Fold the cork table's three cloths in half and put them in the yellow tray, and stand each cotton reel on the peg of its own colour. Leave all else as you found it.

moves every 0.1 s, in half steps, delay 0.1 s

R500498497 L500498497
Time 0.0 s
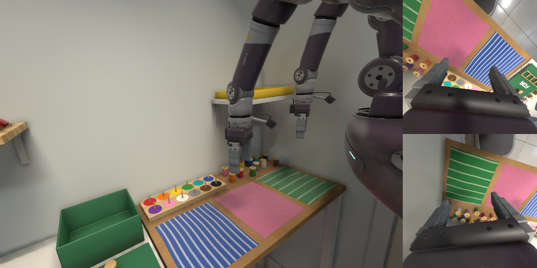C515 R604556431500600499447499415094e616435405 L532564387500600500448500415094e553452349

hold
R499498496 L500498494 B500500498
R497498497500498500500 L501498492500498500500 B501501496
R496498495 L499498490 B501501494
R490498495500496500500 L497498487500496500500 B502501492
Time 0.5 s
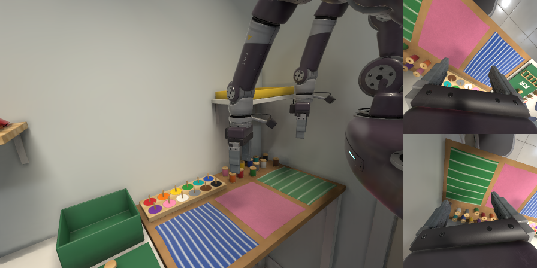C515 R604556431500600499447499415094e616435405 L532564387500600500448500415094e552452349

R490498495500496500500 L497498484500496500500 B502501490
R490498495501494502500 L497498481500494500500 B503501488
R489498493501494502500 L496500480500494500500 B503502486
R486498493500494500500 L496498480500494500500 B503502484
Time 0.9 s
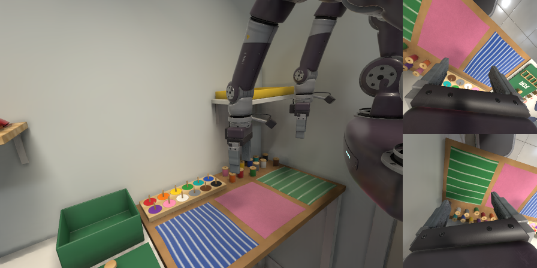C515 R604556431500600499448499415094e617435405 L532564387500600500448500414094e552451350

R484498493500494500500 L496498477500494500500 B503502483
R484498493500492500500 L496498474500492500500 B504502481
R481498493500492500500 L495498473500492500500 B504503480
R481498493500492500500 L494498474500492500500 B504503479
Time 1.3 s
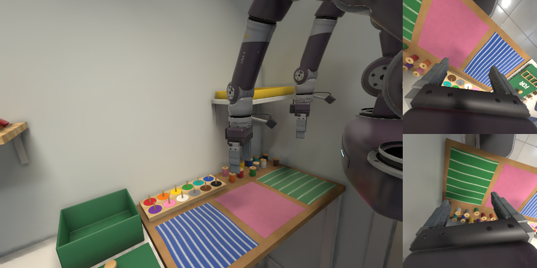C515 R604556431501600499448500415094e617435405 L532564387500600500448500414094e550450351

R479498491501492502500 L494498471500492500500 B504503478
R479498491501490502500 L494500468500490500500 B505503477
R479498491500490500500 L494498468500490500500 B505503476
R478498493500490500500 L493498470500490500500 B505503476
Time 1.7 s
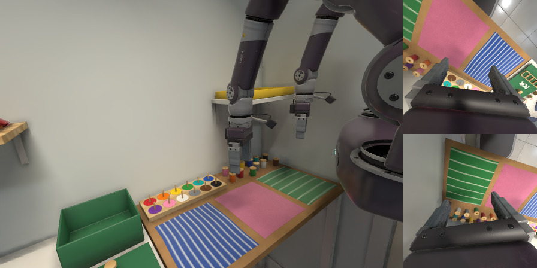C515 R604556430500600500448500415094e617435404 L532564386500600500448500414094e548448352

R478498493500490500500 L494498468500490500500 B505503476
R478498493500490500500 L494498468500490500500 B505503476
R478498493498490501500 L494498468500490500500 B505503475
R478498493500490503500 L494498468500492500500 B505503475
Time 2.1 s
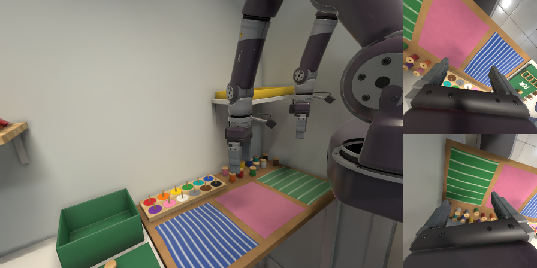C515 R604556430501600499448500415094e617436404 L532564386501600500448501414094e546447354

R478498493501492502500 L494498468498492501500 B505503476
R478498493500492500500 L493500470498490501500 B504503477
R478498493500490500500 L494500471500490500500 B504502477
R481498493500490500500 L494498471500492500500 B504502478
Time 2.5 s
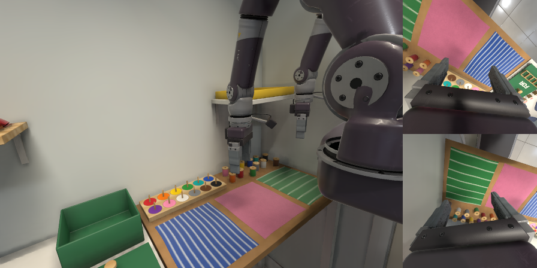C515 R604555430501600499447500415094e618436403 L532564386500600500448500414094e544445357

R484498493500492500500 L495498473500492500500 B505503479
R482498494501494502500 L495498475500492500500 B504503480
R481498493501494502500 L495500475500492500500 B504502481
R485498495500492500500 L496498477500494500500 B503502483
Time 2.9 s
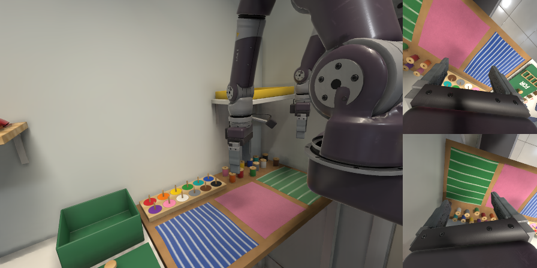C515 R604555430501600500447500415094e618436402 L532564387500600500448501415094e543444359

R488498495498494501500 L496498480500494500500 B503502485
R488498495498494501500 L497498481 B503502486
R490500495 L497498484498496501500 B503502488
R492500496500496500500 L497498487498496501500 B502501490
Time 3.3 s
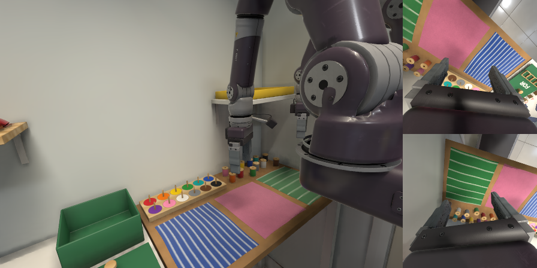C515 R604555430500600499447499415094e619436402 L533564387500600500447501415094e542443361

R493498495 L498500488500496500500 B501501492
R496498495500498500500 L499498490 B501501494
B501501496
L499498496500498500500
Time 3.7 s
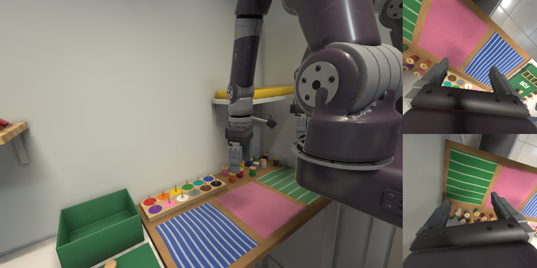C515 R604555430501600499447499415094e619436402 L532564386500600500447500415094e541442361

R499498498
hold
hold
R495504494500496500461 L502502499500508500461
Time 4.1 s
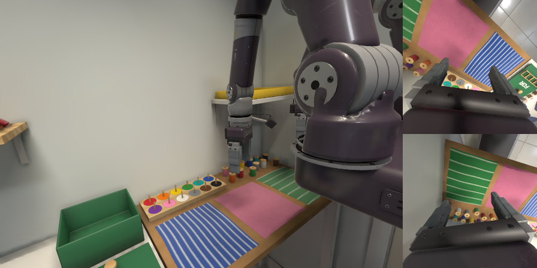C515 R604555430501600499447499415094e619437402 L532564387500600500448500415094e541442362

R489508491500490500500 L502506499500518500500
R482514489500484500500 L502510499500526500500
R478518487500480500500 L502512499500532500500
R476520487501478502500 L502514499500536500500
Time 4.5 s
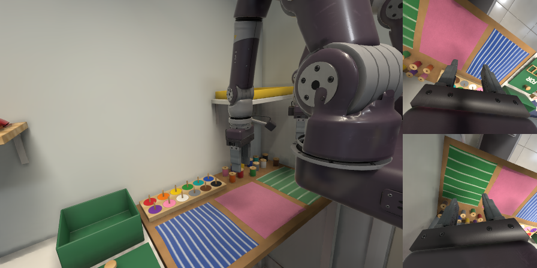C515 R601558429501600499454499411055e617438403 L532566387500600500436500423055e541443363

R476520484501480502500 L502514499500538500500
R476518484501480502500 L502514499500536500500
R476518484500478500500 L502514499502536499500
R477520485500478500500 L503514500502536499500
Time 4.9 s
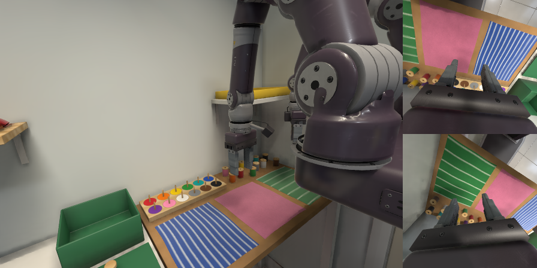C515 R596562426501600499469500405055e612441404 L533569387500600500418500443055e540446365

R477520485501480502500 L503514500501536502500
R476520484500480503500 L503514500501536502500
R474518485498478501500 L503514497500536500500
R477518485500478500500 L502514499500536500500
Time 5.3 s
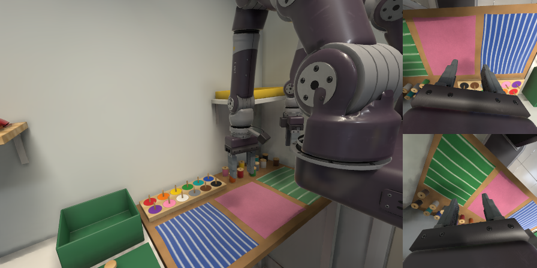C515 R591567423501600499484499401055e606444405 L533573387500600500405500467055e540449367

R476520487501480502500 L502514499500536500500
R477520485501480502500 L503514500500536500500
R476520484500478500500 L503514500500536500500
R476520484500478500500 L502514499500536500500
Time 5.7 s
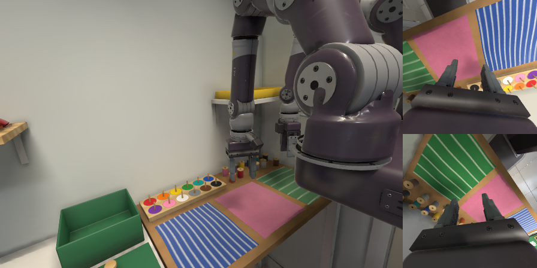C515 R585572420501600500500500400055e601448405 L533576388500600500400500494055e539451370

R477520485500480503500 L502514499500536500500
R477518485500480503500 L503514500502536499500
R477518485500478500500 L503512500503536500500
R477520485500478500500 L502512499501536502500
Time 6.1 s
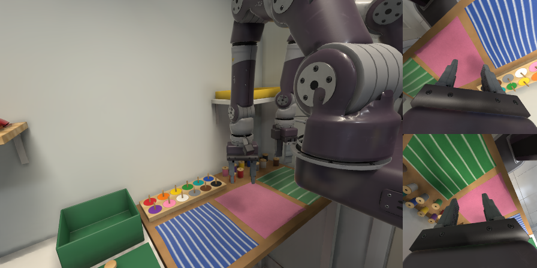C515 R580576418501600500515499401055e596451405 L534580388501600500402501521055e539454372

R474520485501480502500 L502514499500536500500
R476520484501480502500 L503514500500536500500
R477518485500480500500 L503514500500536500500
R479520484498478501500 L503514500500536500500
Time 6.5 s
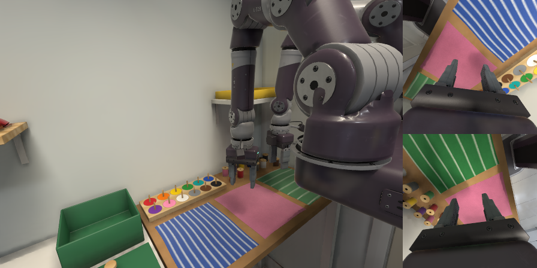C515 R575581415501600500531500405055e590456404 L534583388500600500411500547055e538457374

R477520485500478503500 L503514500500536500500
R477520485501480502500 L503514500501536502500
R476518487500480500500 L503514500501534502500
R477518485500480500500 L503512500500532500500
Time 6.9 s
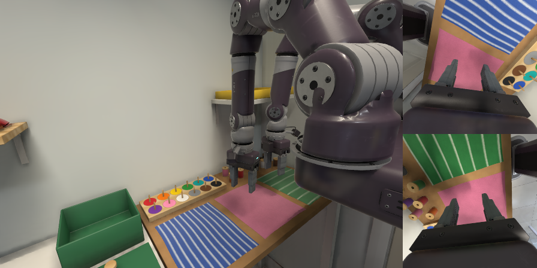C515 R570585412500600500545500411055e585460402 L534586388500600500427500568055e538460376

R481516487501482502500 L502510499500530500500
R487512490501486502500 L502508499502524499500
R491508492500492500500e493506501 L502506499502516499500e498508501
R496502495500496500500e494502500 L502502499500508500500
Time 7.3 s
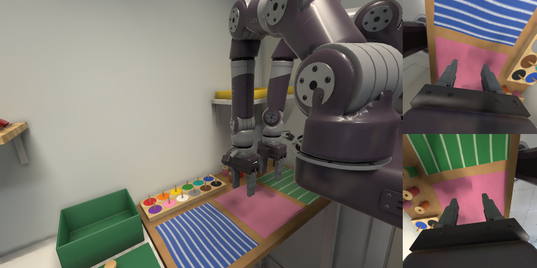C515 R566589410500600500555500417055e582464401 L534589388500600500442500581055e538462378

Re498500501
hold
R502500499
hold
hold
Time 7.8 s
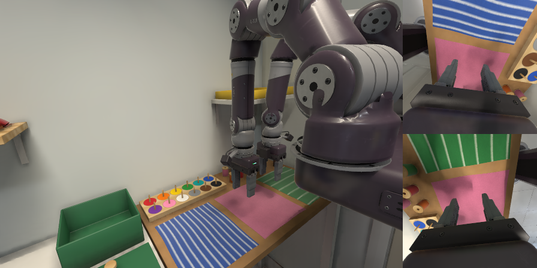C515 R566589410500600500556500417055e581464401 L534589388500600500444500583055e538463378

hold
L503496497
R502496499
hold
L502500499
hold
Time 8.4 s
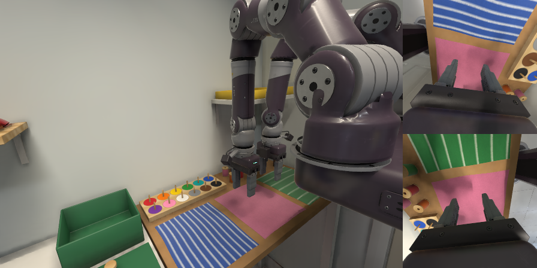C515 R566589410500600500556500417055e581464401 L534589388500600500444500583055e538462378

R502504499 L502504499
R500512497 L503510500
R500522497 L503520503
R500530500 L503530503
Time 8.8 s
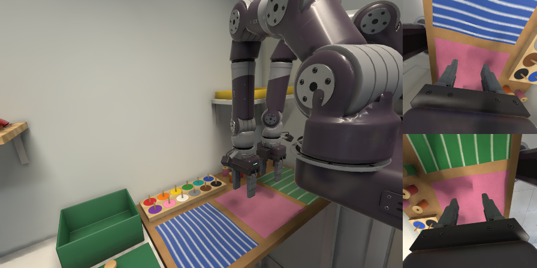C515 R565590409500600500556500417055e580465401 L535590389500600500444500583055e538464378

R500534500 L503534503
R497534500 L504536505500502500500
R499534498500502503500 L505534503
R499536498 L505534503
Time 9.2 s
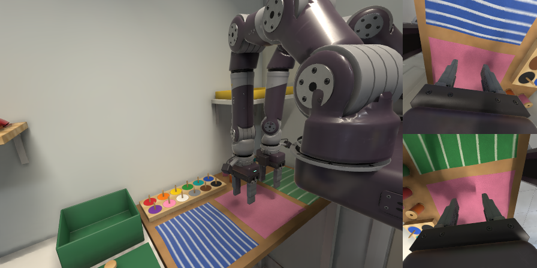C515 R565597410501600500556500417055e577472402 L535597390500600500444501583055e537471381

R499536498 L503534503
R499536498500502500500 L503536503501502502500
R499532498 L503534503
R500530500 L504530502
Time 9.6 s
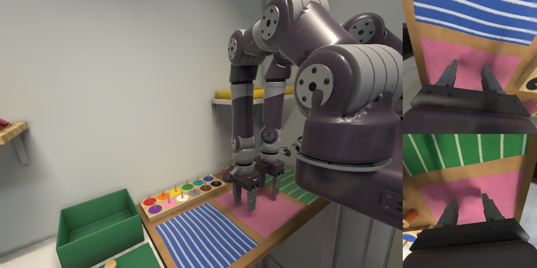C515 R564605410500600500555500416055e575479404 L535605391500600500445500583055e537478384

R502524499 L502524499
R502518499 L502518499
R502512499 L502510499
Re507508496 L502504499e509510464
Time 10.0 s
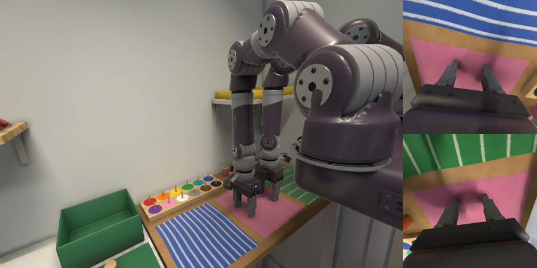C515 R564611410500600500555500416055e573485404 L536611391500600500445500584055e537484386

Le509510464
Le509510464
Le509510464
hold
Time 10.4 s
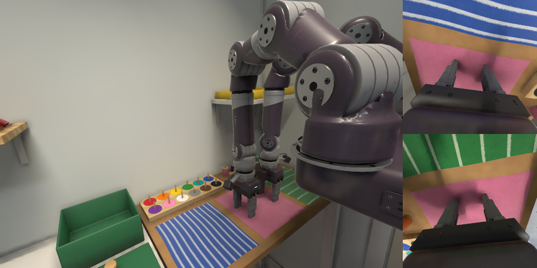C515 R564611410500600500555500416055e574485404 L536611391500600500445500584055e537484386

hold
R502498499 L502498499
R502492499 L502494499
R503492495 L500492503
R505496493 L500494503
R503504495 L498502501
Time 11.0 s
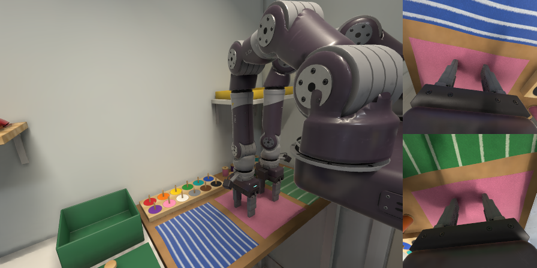C515 R565610409500600500555500416055e575484404 L535610392500600500445500584055e537483385

R503508497e505512496 L500510500e493510511
R502506499e506508498
Re502506499
hold
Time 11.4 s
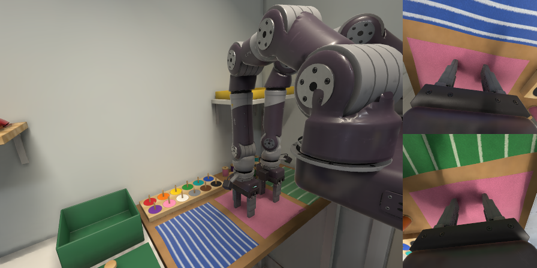C515 R565611409500600500555500416055e575485403 L535611392500600500445500584055e537484387

hold
R502504499500500500497 L502504499500500500497
hold
R500504500501500502497 L502504499500500500497
hold
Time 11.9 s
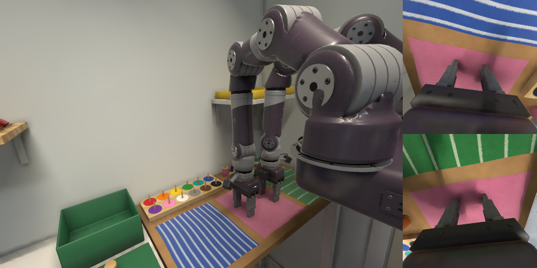C515 R565611409500600500555499416051e575485403 L535611392500600500445500584051e537484387

R500504500501500502497 L502504499500500500497
hold
R500504500500500500497 L500504500500500500497
hold
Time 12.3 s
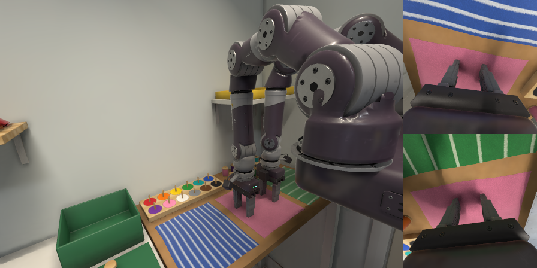C515 R565611409500600500555500416046e575485403 L535611392500600500445500584046e537484387

R501504502501500502497 L502504499500500500497
hold
R500504500501500502497 L502504499500500500497
hold
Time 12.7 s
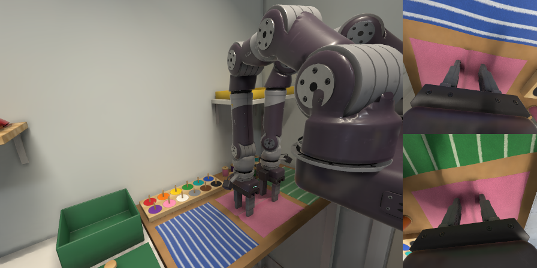C515 R565611409500600500555500416041e575485403 L535611392500600500445500584041e537484387

R500504503500500500497 L502504499500500500497
hold
R498504501501500502497 L502504499500500500497
hold
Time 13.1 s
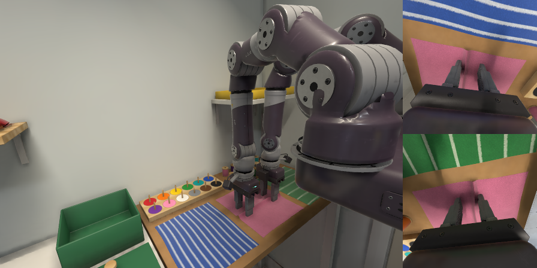C515 R565611409501600500555499416036e575485403 L535611392500600500445500584037e537484387

R500504500501500502497 L500504500500500500497
hold
R501504502500500500497 L502504499500500500497
hold
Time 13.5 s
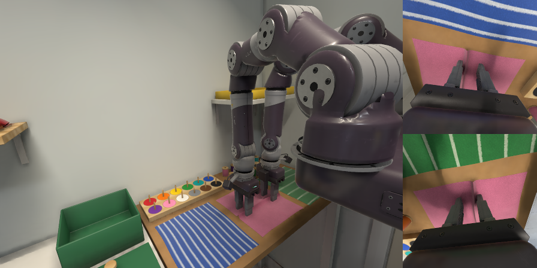C515 R565611409500600500555500416031e575485403 L535611392500600500445500584032e537484387

R501504502501500502497 L500504497500500500497
hold
R500504500500500500497 L502504499500500500497
hold
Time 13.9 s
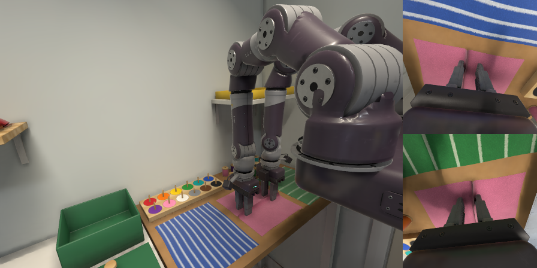C515 R565611409500600500555500416026e575485403 L535611392500600500445500584027e537484387

R501504502501500502497 L500504500500500500497
hold
R500504500500500500497 L502504499500500500497
hold
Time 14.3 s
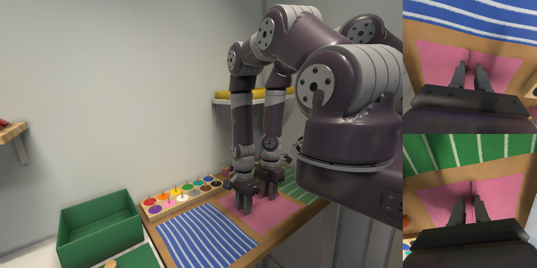C515 R565611409500600500555500416021e575485403 L535611392500600500445500584023e537484387

R501504502501500502497 L500504497500500500497
hold
R500504500500500500497 L502504499500500500497
hold
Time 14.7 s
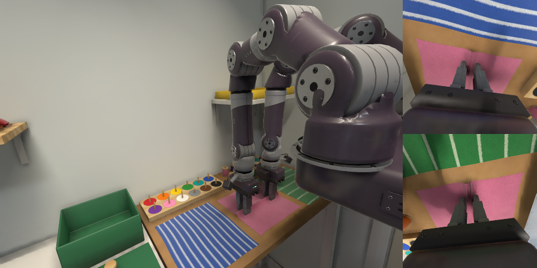C515 R565611409500600500555500416017e575485403 L535611392500600500445500584018e537484387

R501504502500500500497 L500504500500500500497
hold
R501504502501500502497 L502504499500500500497
hold
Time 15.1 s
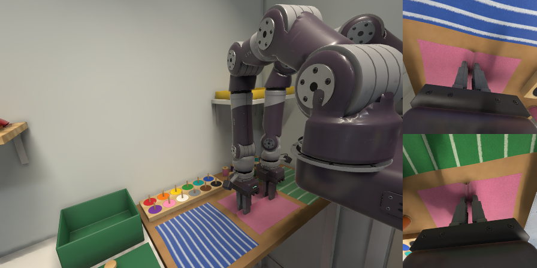C515 R565611409500600500555500416013e575485403 L535611392500600500445500584013e537484387

R501504502500500500497 L502504499500500500497
hold
R501504502500500500497 L500504500500500500497
hold
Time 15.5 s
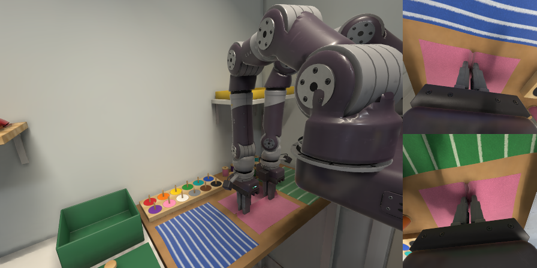C515 R565611409500600500555500417008e575485403 L535611392500600500445500584007e537484387

L500504497500500500497
hold
R501504502500502500497
hold
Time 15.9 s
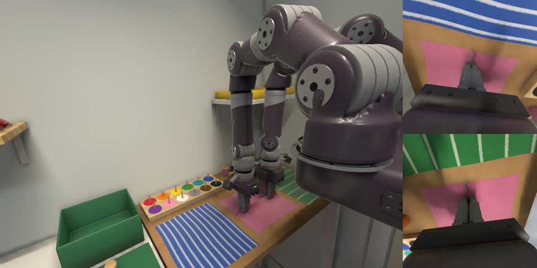C515 R565611409500600500555500417003e575485403 L535611392500600501445500584003e537484387

hold
L500504497500500500506
R503504500
hold
hold
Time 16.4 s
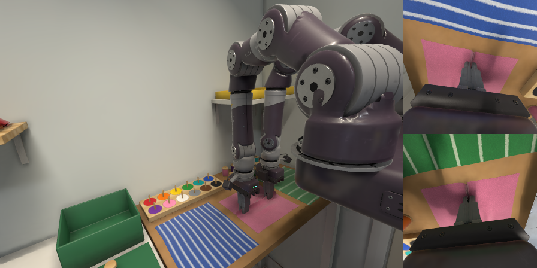C515 R565611409500600500555500416003e575485403 L535611392500600501445499584003e537484387

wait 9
R503492500 L500492497
R503478500 L500476497
R503460500 L502458496
R504446499 L503446495
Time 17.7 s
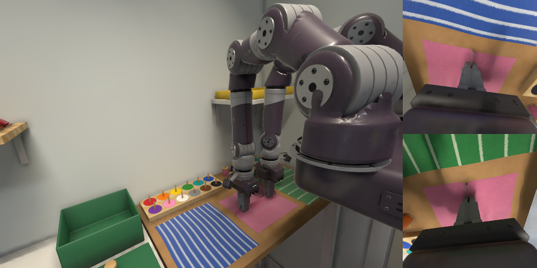C515 R564609409500600500555500416003e576483403 L535609392500600501445499584003e537482386

R504442499 L502442496
R503442500 L500442497
R503442500 L500442497
R503442500 L500442497e509448471
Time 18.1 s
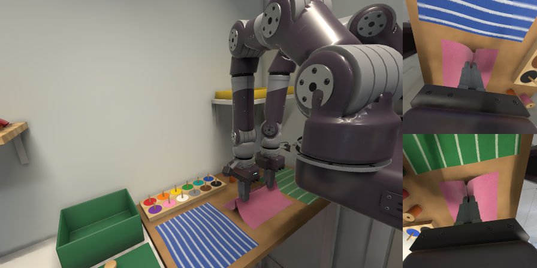C515 R564597409500600500555500416003e579472401 L535597391500600501445499584003e538471382

R503442500 L502442496e508452467
R503442500 L502442496e510454465
R501442502502498499500 L502442496
R503442500 L500442497
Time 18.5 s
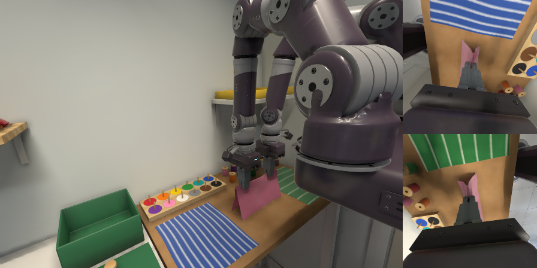C515 R564585409500600500555500416003e584462399 L536585391500600501445499584003e540460376

R503442500 L500442497497498500500
R501442502 L500442497
R501440502 L502442496
R503442500 L502442496
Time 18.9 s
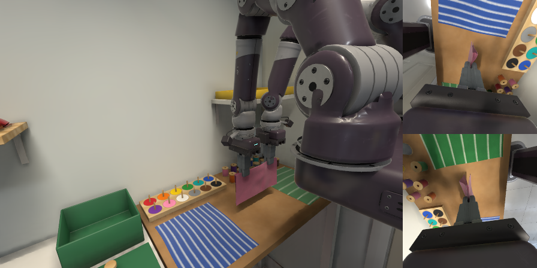C515 R564573410499600500556501417003e589453396 L536573391500600501444500583003e542450369

R503446500499498498500 L502448496
R503452500 L500454497498498501500
R503462500 L500462497
R503472500 L500472497
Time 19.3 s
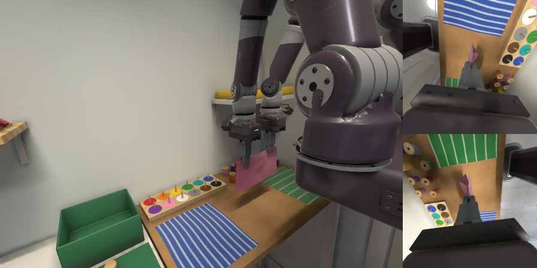C515 R564562410500600500556500417003e595445393 L536562391500600500444500583003e544442362

L500484497
R503494500 L500494497
hold
hold
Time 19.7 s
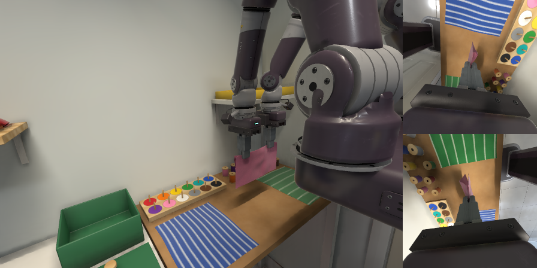C515 R564559410500600500556500417003e597443392 L536559391500600500444500583003e545440359

hold
hold
R503498497
hold
hold
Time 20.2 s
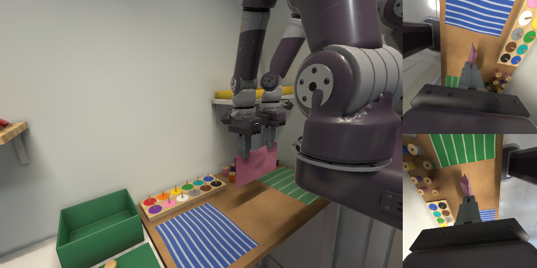C515 R564559410500600500556500417003e597443392 L536559391500600500444500583003e545440359

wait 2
R504494499 L500492497
R504480499e502482499 L500478497e499480498
R504462499e502466499 L502462496e500464500
R503450500e503454497 L502450496e500454497
